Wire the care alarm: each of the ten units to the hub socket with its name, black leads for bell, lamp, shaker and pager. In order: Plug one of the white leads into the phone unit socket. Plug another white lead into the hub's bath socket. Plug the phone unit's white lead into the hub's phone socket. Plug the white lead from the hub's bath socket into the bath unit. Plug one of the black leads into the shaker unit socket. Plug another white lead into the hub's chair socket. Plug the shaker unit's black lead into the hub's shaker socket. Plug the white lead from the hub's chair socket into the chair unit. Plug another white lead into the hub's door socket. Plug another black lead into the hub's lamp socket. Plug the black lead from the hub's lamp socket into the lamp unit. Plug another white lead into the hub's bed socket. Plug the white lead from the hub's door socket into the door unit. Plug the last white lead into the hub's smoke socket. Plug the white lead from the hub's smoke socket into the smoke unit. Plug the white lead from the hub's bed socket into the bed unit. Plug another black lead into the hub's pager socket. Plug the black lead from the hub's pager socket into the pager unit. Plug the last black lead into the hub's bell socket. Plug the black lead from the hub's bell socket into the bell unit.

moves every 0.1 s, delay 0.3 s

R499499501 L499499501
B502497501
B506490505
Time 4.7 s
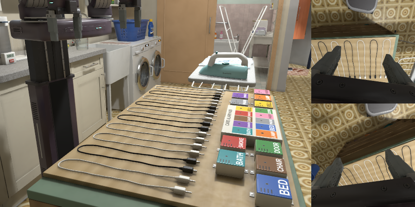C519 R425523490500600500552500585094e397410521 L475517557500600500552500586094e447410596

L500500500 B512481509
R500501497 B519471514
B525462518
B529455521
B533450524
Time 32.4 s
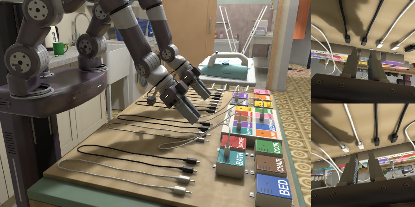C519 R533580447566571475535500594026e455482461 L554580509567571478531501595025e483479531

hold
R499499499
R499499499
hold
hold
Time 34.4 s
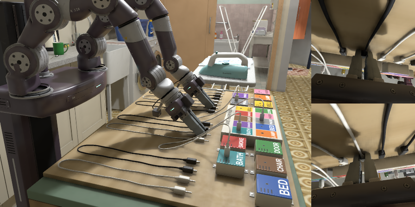C519 R538591445566570473537500593012e463491460 L558590507566571476534500594011e490488530

R489492502 L489493503
R480483506498497501500 L480483506498497501500
R482473507487482506500 L481470507486481505500
R488469505474465512500 L487462506472464511500
R494466504467455514500 L494456505465455513500
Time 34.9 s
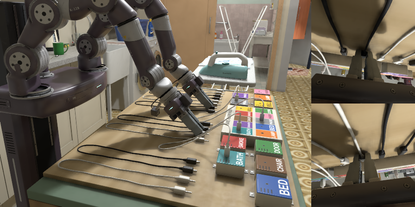C519 R535588447566571474536501593012e459488461 L555588509566571476533501595011e487484531

R497464504465452512500 L500453507464453512500
R501462506465452509500 L509456512463454510500
R506463508465452506500 L520461516463455508500
R516467510465452503500 L532471520463456507500
R525474511465453501500 L539482521463457506500
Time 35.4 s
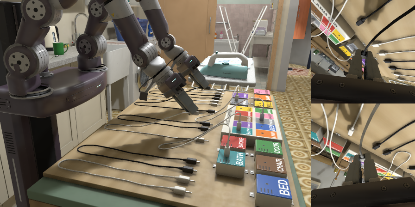C519 R532570449567573484461552576012e450474459 L553566513566573484459554574011e473470535

R530481512466457499500 L542492520464461505500
R532487512467460497500 L541497519466464504500
R533490513468463496500e508506500 L539501519466465504500e518530510
R534492512468465496500e509507501 L539506519465466504500e522533510
R531496510472472497500e511508501 L531513515469472505500e521531509
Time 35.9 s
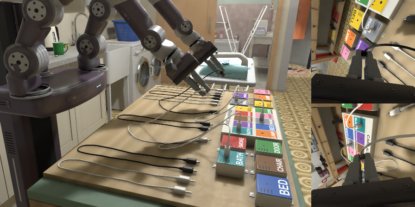C519 R545558455572569497431571484012e450473458 L573558523568572487427566484011e479474540

R526498509477479498500 L520519509475478505500
R521499507480484498500 L512521505478481504500
R521499506479485499500 L508522503477481505500
R527500506474484501500 L503522501472477508500
R529503506470484504500 L500519500473478509500
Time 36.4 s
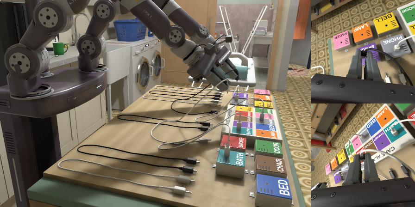C519 R560557459575566500456550426012e458480459 L587566529568571482445533424011e489488544

R522507503469484507500 L499510499484487505500
R511507501475487507500
R502503500486493504500
hold
R498500500
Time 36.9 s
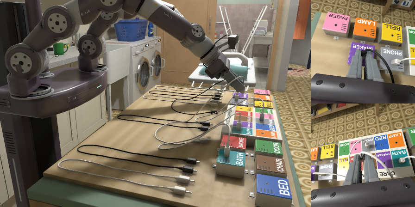C519 R572559461570570488477507403012e466489463 L589574530566571476467499406011e492494545

hold
hold
hold
hold
R497510499 L498504500
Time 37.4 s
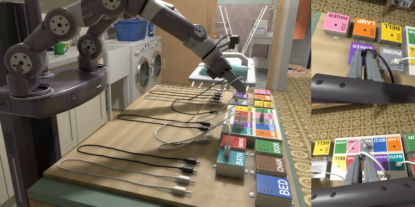C519 R572560462569571485480499402012e468492465 L589573529567571476467499406011e492494545

R497522499501499500500 L499510500
R498530499 L499513500
R498530500 L499512500
R498525500500500499500 L498507500
R498519500 L498505500500500500500
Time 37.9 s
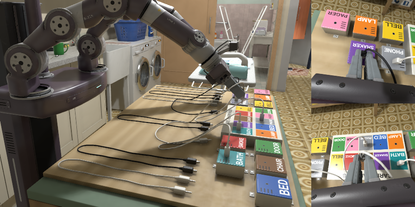C519 R572566461569571486481500402012e469494465 L589576530567571476467499406011e492496545

R500516500
R500514500
R499508500
hold
hold
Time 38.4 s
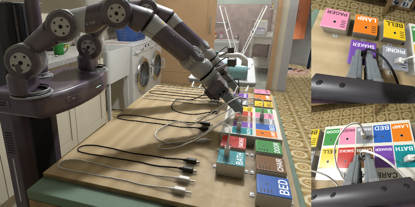C519 R571577462570570486481500402012e471501465 L589578530568570476467499406011e492499546

R500507499500500501500 L499508499
R501512499500500502500 L499512499501500502500
R501515499 L500516499501500503500
R501519499500500503500 L500519499
R501518499 L500519499
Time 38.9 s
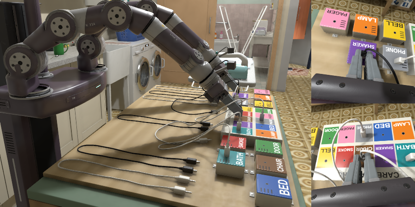C519 R571579462570570486481500402012e472503465 L589578530568569476467499406011e492499546

hold
L500515499501500504500
hold
hold
R500508499500500502500 L499508500500500502500
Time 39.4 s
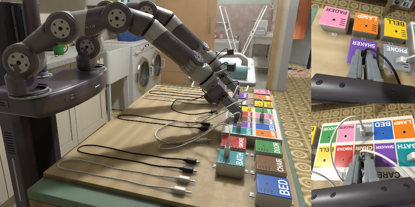C519 R571581462570570486481500402012e473505465 L589579529568569476467500406011e493501545

R500502499500500501500 L499502500
R499499499500500500500 L499499500500500501500
R499497499 L499497500
hold
hold
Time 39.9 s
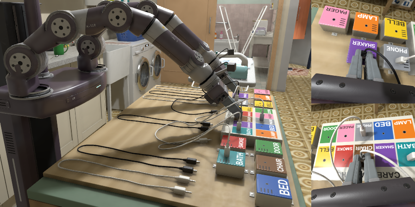C519 R571581462570571487481500402012e472504465 L589579529567570476467500406011e493500545

R500497499500500500510 L499497500500500500510
R500497499500500500506 L499497500500500500506
R499497499
hold
R497498500 L496498500
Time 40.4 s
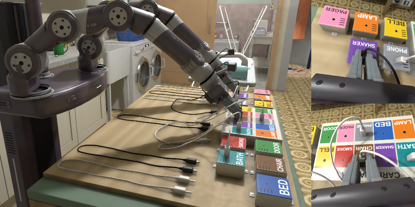C519 R572580461569571487481500402022e472503465 L589579530567570476467499406021e492500545

R488492502 L488492503
R478484504502501499500 L479484507502500499500
R472477506513507497500 L473476510512505496500
R470474506525513496508 L471473510523510493508
R469472503532517496500 L469470506530513492500
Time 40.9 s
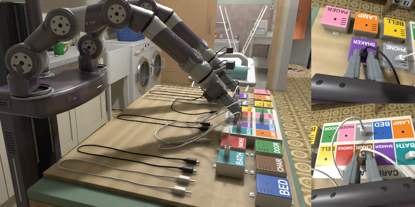C519 R569578462569571487481500402018e471501465 L586577531567570476467499406017e491498546

R467472500534519498500 L467470501532515493500
R465473493535522499500 L466473489534519494500
R464476485535524499500 L467479478535522496500
R466483476536527499500 L471486468535525497500
R470489469537530500500 L474492462535528498500
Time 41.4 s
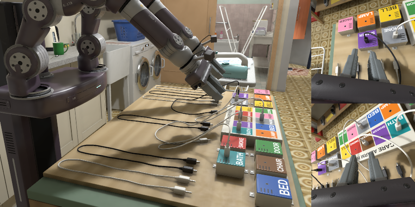C519 R552563464573568503455551426026e453482460 L569561533573568494449549429025e471481543

R473495464537531501500 L476496458536531499500
R475498461537533502500 L478499456536532499500
R477503459537533502500 L480503456536532500500
R479509460537532503500 L482508457537531500500
R484519465537531504500 L485517460537531501500
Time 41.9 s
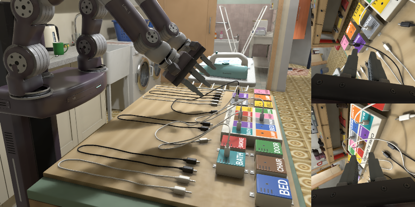C519 R538557450577564507437577492026e444473454 L557557516575566499434575494025e467471535

R490529472537530506500 L490527466537529503500
R497537483536528507500 L497537480537526505500
R503541493535526509500 L503541492537524506500
R505535501534525511500 L505535500536523508500
R503523503531523511500 L503525504533520510500
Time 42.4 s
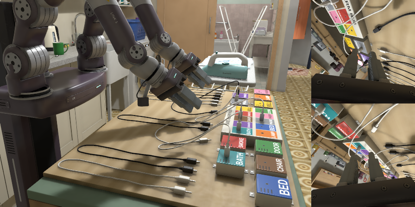C519 R530569431575565507454544577026e448475442 L550569495574568504454545577025e472476518

R500511503520514507500 L500512504520513507500
R498503501508505503500
L498498501501501500500
hold
R500499501
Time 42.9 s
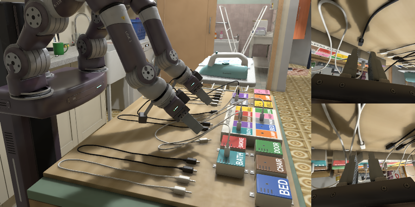C519 R532581432569571515478501598026e455482438 L551580495568571515477502597025e478484511

hold
hold
R499498502 L500499501
L500499502
R499499502
hold
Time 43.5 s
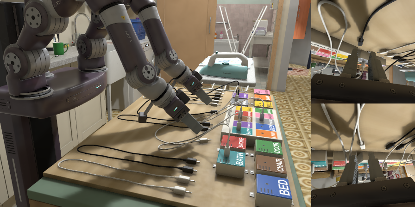C519 R532581432569571515478501598026e455482437 L551580495568571515477501597025e478484511

hold
hold
R506503502500500500481 L505502497
R512508503 L511505494
R512513503 L513510497
R507515502500500499500 L511514501
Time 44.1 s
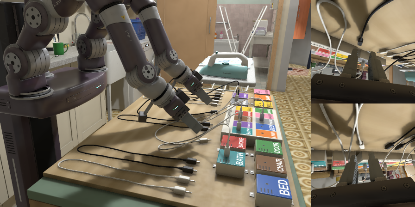C519 R532580432569571515478501598026e455482438 L552580496568571515477501597025e478484511

R501510502 L507515502
R499503501500500499519 L502515502
R499498501500500500500 L500513501
R499499500 L499510501
R499504501
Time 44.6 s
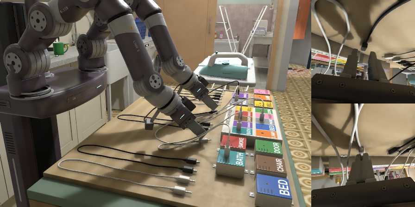C519 R536587433569570515478500598003e460488437 L558587494568571515477501597025e484491509

R499508501 L499501501
R499510501
R499509500
R499505500
hold
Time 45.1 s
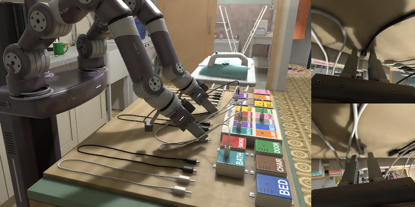C519 R536589433569571515478500598022e461490437 L557590494569571515477501597025e485493508

R499501501500500500477 L499501501500500500474
hold
hold
R500501500
hold
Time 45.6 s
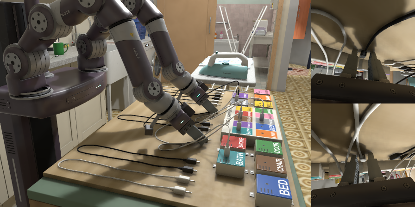C519 R536591433570570515478500598020e462491436 L557590495569571516477501597020e485493508

hold
R490492498 L490492497
R481483495498499500500 L481483495502503501500
R482473495488494496500 L482475495512517502500
R488468497477488493500 L489473497524532503500
R493465497471485492500 L495472498530541503500
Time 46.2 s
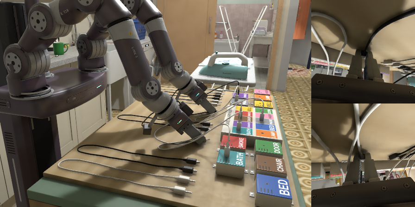C519 R534589432569570515478501598012e461490436 L555589494569571515477501597011e484492508

R497463495470484493500 L497471497531544502500
R500463492469485495500 L497470494531545499500
R505463488468485497500 L497469491531546497500
R512468482468485499500 L499470487531547494500
R518475478469485500500 L502472483530548492500
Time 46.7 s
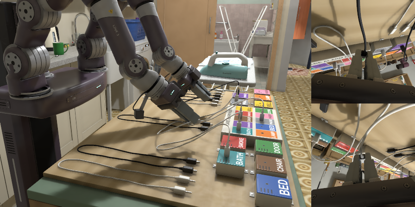C519 R529572429575566502460544580012e450478441 L551575492572569502538458582011e476480513

R523482475469486501500 L505477478529548489500
R526487473469486503500 L508480474528547486500
R527491473469486505500 L509485471527546484500
R528494473470485506500 L510488470526544483500
R528497473470485508500 L511492470525541483500
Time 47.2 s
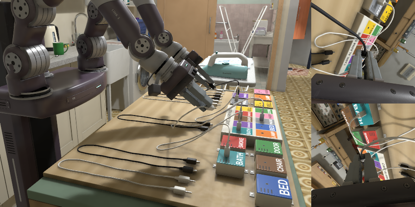C519 R539558417576563484442577526012e446476444 L552560481573563472562423488011e471472522

R528499472471485509500e515532494 L512494470523537482500e508505498
R527500472472485511500 L512496471523533482500e513511493
R527502473474485512500 L512498472523529483500
R526506473474485513500 L514499473524523484500
R525512475475485514500 L514500475524519485500
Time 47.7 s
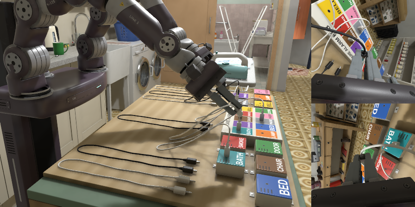C519 R554557403572564472430565469012e454488440 L558556467564560452505434425011e477476521

R519521480477484514500 L513502476525514488500
R512528486478484515500 L513504478526511490500
R505527492478483516500 L510507486526508493500
R500520497480484516500 L505508494524506495500
R498510500488490510500 L501505499515503497500
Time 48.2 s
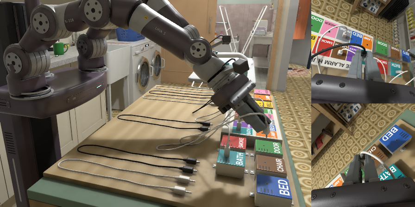C519 R565566392563568463433524429012e467502436 L566558453563566460466477409011e481484512

hold
R498500502499500501500
hold
R499500501500500500500
L499500501
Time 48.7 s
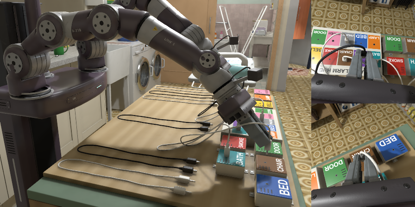C519 R565572391558570459443499418012e470506436 L568560452565571472461500408011e481489507

hold
R499498501
hold
L498499501
hold
hold
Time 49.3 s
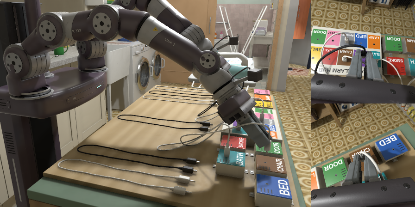C519 R565572391558570459443499418012e470506436 L568560452565571472461500408011e481489507

hold
R499506501 L505499497
R499514501 L510501494500500499500
R499517501500499500500 L508511495
R499514501 L503521499
R498507501 L499528501
L498530501
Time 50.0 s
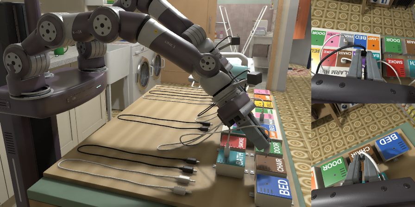C519 R565575391558570459443499418012e470508436 L570560450565571472461500408011e483491506

L498526501
L498519501
L495510503
L492504505
L492500506
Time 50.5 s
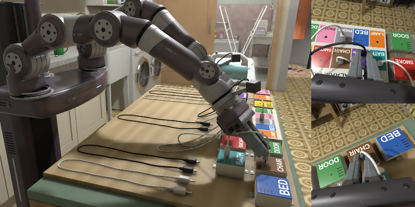C519 R565578391559570460444500417012e471510435 L571574450565570472461500408011e486499503

L494500505
hold
L498501501
L499505501
L498509501
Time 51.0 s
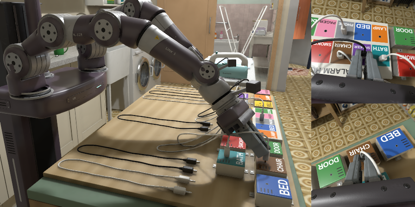C519 R565579391559570460444500417012e471510435 L569576451566570472461500408011e485499504

L498507501
hold
hold
R499506501501500501500 L499509501501500502500
R499511501501500502500 L500512501
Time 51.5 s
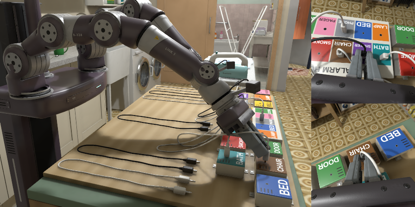C519 R565579391559570460444500417012e471511435 L568578451566569472461500408011e485500504

R500515500 L500516501501500503500
R500518500502500503500 L500520501
R500516500 L500520500
L500517501
hold
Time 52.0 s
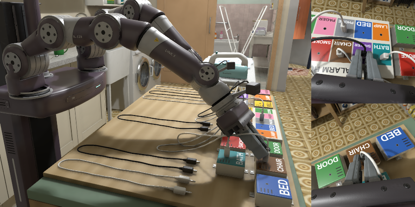C519 R565580391559570460444500417012e472513435 L568579451566570472461500408011e486502503

hold
hold
R499507500501501502500 L499509501501500502500
R498501501500501501500 L499502501501500501500
R498498501 L499498502
R498497501 L499497502
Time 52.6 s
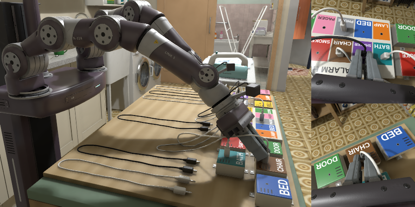C519 R565580391559570460444500417012e472514435 L568580451566570472461500408011e486502503

R498496501500500500500 L499496501
hold
hold
R498496501500500500510 L499496502499500499510
R498496501500500500506 L499496502499500499506
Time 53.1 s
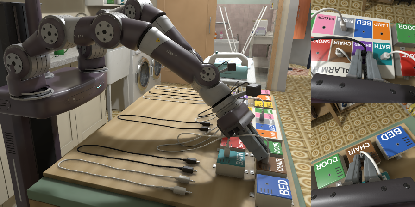C519 R566580391558571460443500418012e471511435 L568579451565571473461501408011e485500503

L498498502
hold
hold
hold
R497498503 L496499502
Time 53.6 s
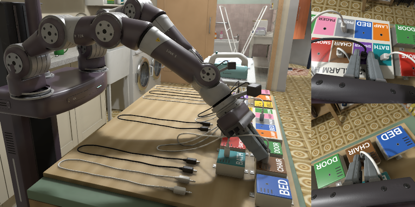C519 R566580391558571460444500417012e471511435 L569579451565570472461500408017e485500504

R491493508 L489493505
R482485513502503499500 L479485509498498501500
R474476517512517496500 L471475514487487508500
R470472519524533493508 L468469518476475515508
R469471524530541490500 L469467526470469519500
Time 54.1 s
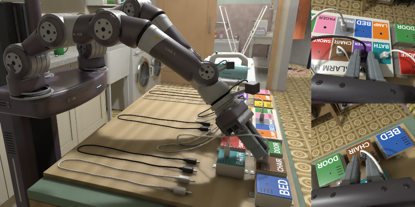C519 R563578393558571460443500418018e468505437 L566577452565570472461500408017e482496505

R469471529529543489500 L472470536469466519500
R470475536527544488500 L480476548469464518500
R472480543526543487500 L489484556469463517500
R475487547524542485500 L497490559469462515500
R478491548522541484500 L501495560469461514500
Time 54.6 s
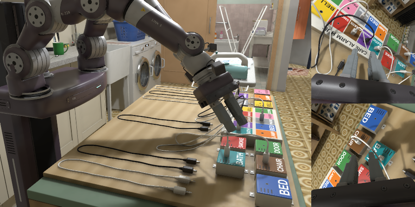C519 R550565403548578460413535464026e460492443 L552563463560573469505458410025e472480516

R481495550521539482500 L504498561468460513500
R483498551520537481500 L506499561468460512500
R485502552520535479500 L508501561468460511500
R487506552520533478500 L509504561468460511500
R490514549521530478500 L511511559469462511500
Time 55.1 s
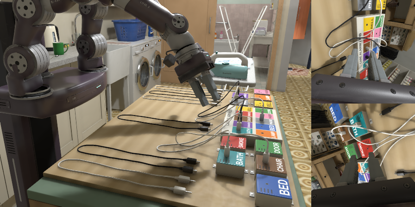C519 R538558427543581461433558546026e450483455 L550558493563571468565430470025e466472532

R493523544523527478500 L512519555469463511500
R500536531524525478500 L514533542470463511500e532516513
R506543517526522479500 L514543527471464511500e538524507
R508539507528520480500 L512541513472465512500
R506527502527518482500 L507530504474468512500
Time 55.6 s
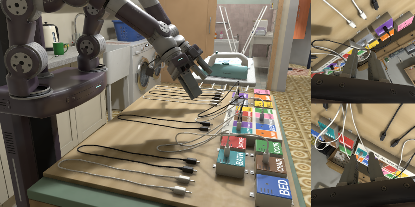C519 R533564453553576463495547588026e442487465 L555563523568568474568453556025e472470543

R502513500518511488500 L502515500483480507500
R499503499507504495500 L499504500494492502500
hold
hold
hold
